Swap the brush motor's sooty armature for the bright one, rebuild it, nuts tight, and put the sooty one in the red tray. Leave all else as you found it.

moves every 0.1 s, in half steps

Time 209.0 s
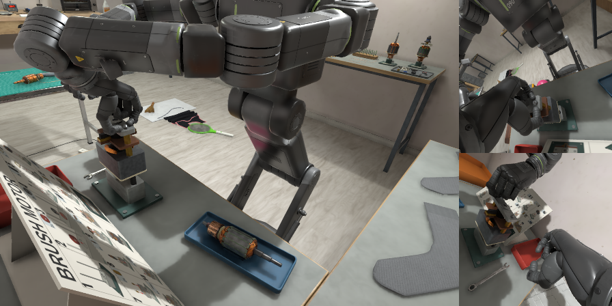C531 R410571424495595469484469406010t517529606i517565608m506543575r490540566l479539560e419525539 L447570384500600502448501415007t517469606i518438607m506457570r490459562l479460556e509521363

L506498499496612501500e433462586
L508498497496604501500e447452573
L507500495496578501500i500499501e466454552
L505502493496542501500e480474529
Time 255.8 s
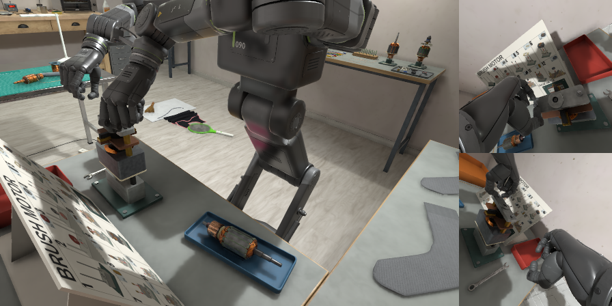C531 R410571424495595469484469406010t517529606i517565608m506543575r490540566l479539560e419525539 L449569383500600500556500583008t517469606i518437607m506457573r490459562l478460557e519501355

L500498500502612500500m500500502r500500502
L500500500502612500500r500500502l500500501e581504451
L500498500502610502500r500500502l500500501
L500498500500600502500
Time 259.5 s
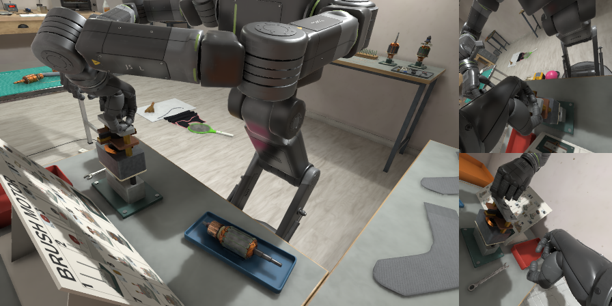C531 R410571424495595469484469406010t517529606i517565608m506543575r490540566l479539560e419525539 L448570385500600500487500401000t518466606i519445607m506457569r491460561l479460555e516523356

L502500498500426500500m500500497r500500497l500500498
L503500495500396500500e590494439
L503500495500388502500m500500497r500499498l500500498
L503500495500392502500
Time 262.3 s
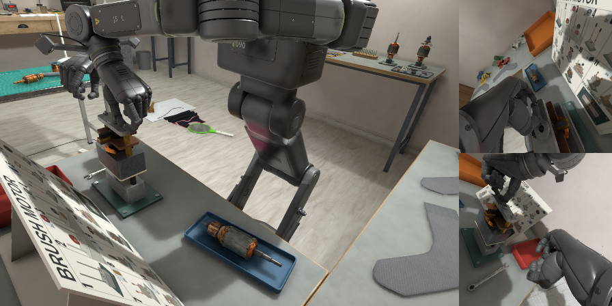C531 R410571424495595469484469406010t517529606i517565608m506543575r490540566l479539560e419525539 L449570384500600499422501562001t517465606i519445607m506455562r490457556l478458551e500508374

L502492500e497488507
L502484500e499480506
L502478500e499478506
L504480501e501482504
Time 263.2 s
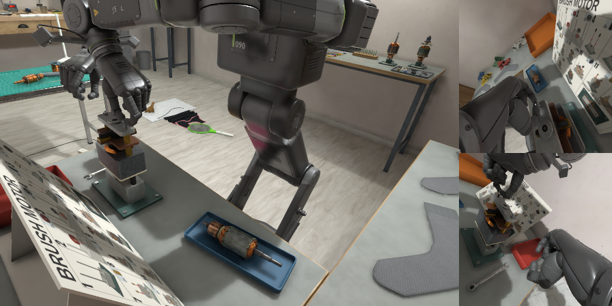C531 R410571424495595470484469406010t517529606i517565608m506543575r490540566l479539560e419525539 L449566385500600500422500563001t517465606i519445608m506455562r490457556l478458551e500504375

L530482499500530500500
L542478497500544500500
R506496499500502500500 L546480497500554500500
R507488495504512497500 L548488496500566500500e545450463
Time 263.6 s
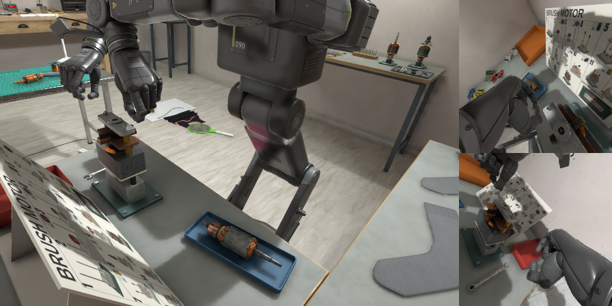C531 R410571424495595469484469406010t517529606i517565608m506543575r490540566l479539560e419525539 L456563384500600499441500581001t517465606i519445608m506455562r490457556l478458551e507499368

R511478490507528495500 L550498498500576500500e549442466
R515460481511546490500 L552506498500580498500e553448465
R520450475512560488500 L552510498502580498500
R520442471514570488500 L550508498500578500500t501497499i501505497
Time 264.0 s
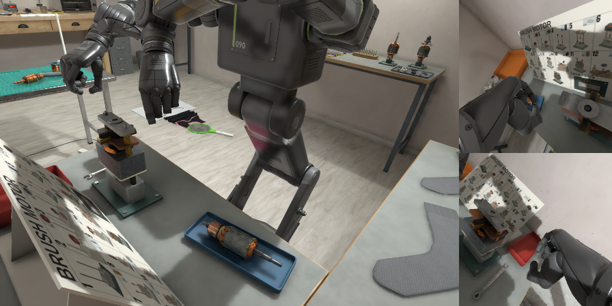C531 R413565421494597477457477413010t517529606i517565608m506543575r490540566l479539560e416528532 L465564384500600499490501599001t517465606i519445608m506455562r490457556l478458551e517490360

R520440471516576487500 L548512496500578500500
R520440471516576485500 L546528497500576500500
R522440470518576485500 L542552497502570500500
R524448472518576485500e483478341 L528578500502546500500
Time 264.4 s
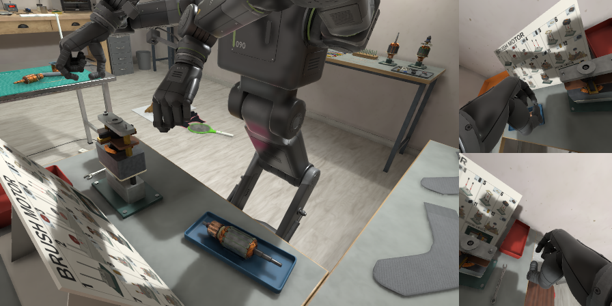C531 R415555417494599488422488438010t517529606i517565608m506543575r490540566l479539560e409531505 L473568383500600499535501594001t518466606i519445607m506455562r490457556l478458551e530491351

R528456471516576487500e491432356 L514594502500524500500
R531474469513576490500e498380383 L505604503500510500500
R533490468507574495500e508360399 L502602502
R535506468504576497500e525368405 L504606501500502500500
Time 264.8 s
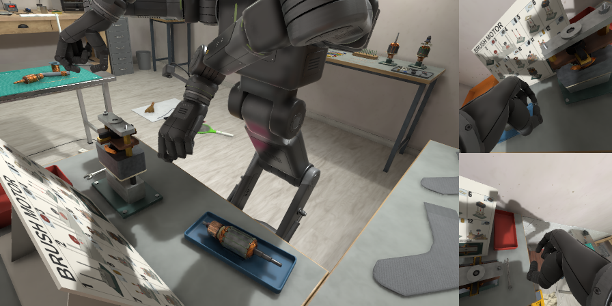C531 R422549410500600500401500490010t517529606i517565608m506543575r490540566l479539560e408513481 L475589383500600500550500586001t518466606i519445607m506455562r490457556l478458551e527503349

R539516467502578500500e539402399 L504608501500504502500
R541522465500580500500e547428399 L502606500500504502500e488586504
R541524465500580500500e552450405 L502600500500504502500e499592504
R534534472500576500500e550464417 L502586502e508590501
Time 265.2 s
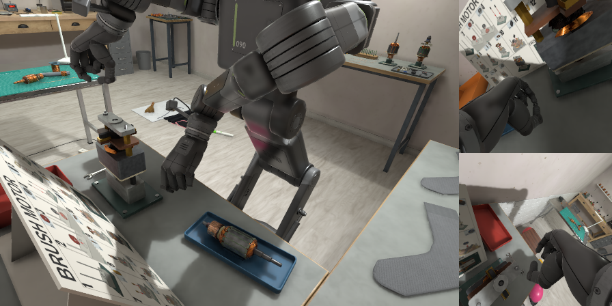C531 R429553404500600500409500542010t517529606i517565608m506543575r490540566l479539560e417497462 L475611383500600500553500585001t518466606i519445607m506455562r490457556l478458551e525519350

R525540482500570500500e544474434 L502566502498502500500e516578499
R515538492500558500500e533482454 L502542500
R508532497498544500500e524488470 L502524502
R502520502498526500500e512494486 L500510502
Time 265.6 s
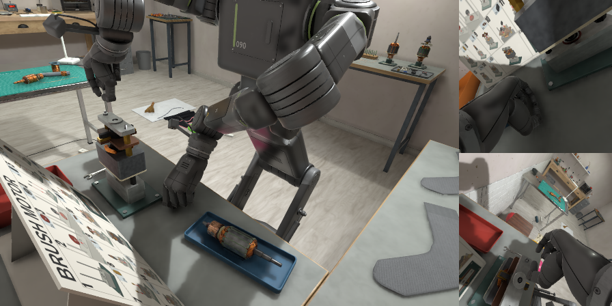C531 R432561401500600501433499574010t517529606i517565608m506543575r490540566l479539560e424493451 L475621383500600499553500584001t518466606i519445607m506455562r490457556l478458551e527530350

hold
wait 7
R500498502
hold
hold
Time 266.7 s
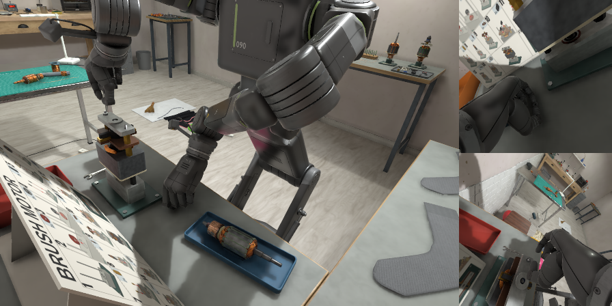C531 R432562401500600500437500577010t517529606i517565608m506543575r490540566l479539560e424492451 L475621383500600499553501584001t517466606i519445607m506455562r490457556l478458551e527531350

hold
R501512504e502496500 Lt500498499i500502499
R501524504e507494493 Lt500499500i500501500
R501532504e507498491 Lt500501500i500499500
R503530504 L500498502t500502500i500499500
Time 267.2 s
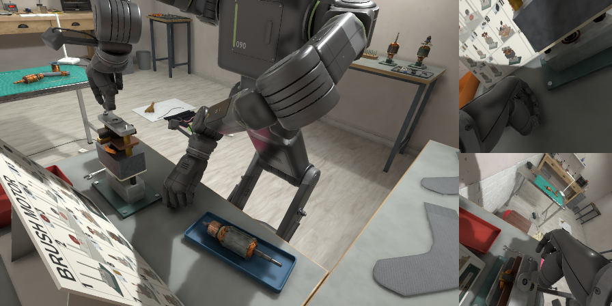C531 R432565401500600500437500577010t517529606i517565608m506543575r490540566l479539560e425492450 L475621383500600499553501584001t517466606i519445607m506455562r490457556l478458551e526531350

R503526504 L502480502t501503500i500498500
R503520504 L502456500500502500500t500503500i499497500
L500432498500504502500t500506501i499492500m500501503r500501502l500501502
L501418492499512504500t500504500m500502507r500501503l500501503e519438481
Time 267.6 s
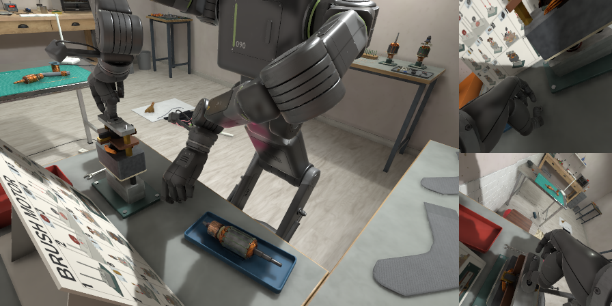C531 R432570402500600500437500577010t517529606i517565608m506543575r490540566l479539560e425494449 L475614383499600500555501584008t517470606i518441607m506455563r490458556l478459551e528526349

Rt500500501 L500404476493530509500t500501500i499495501m500501508r500502507l501502506e544416469
L499394458488550516500m500501507r500501506l500501504e581410459
L498386448485564521500m500500505e624426452
L499386445485568523500r500500502l500500502e657446455
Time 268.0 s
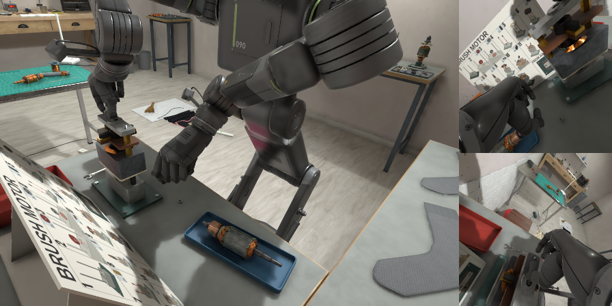C531 R432570402500600500437500577010t518529606i517565608m506543575r490540566l479539560e425494450 L474595376489599495576512564010t517471606i518435608m506457572r490460563l478460556e542511341

L499388445485566523500m500500502r500500502e665454468
L500396447487564522500r500500502
R500500502 L498412460489552518500r500500502l500500502
L498436472492538513500e583484503
